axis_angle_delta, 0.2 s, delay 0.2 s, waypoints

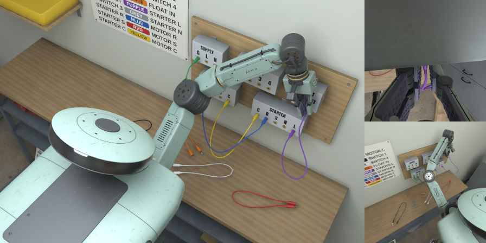R 704 -317 407, 10 -34 -94, 5 -94 34, 11. Base. Camera -238 -488 1410, 52 37 -77, 56 -83 -1

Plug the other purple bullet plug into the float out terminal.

position: 0.0 0.1 -0.1; rotation: 0.04 -0.62 0.78 0.6; gripper: 0.0
base: 0.0 0.0 0.0
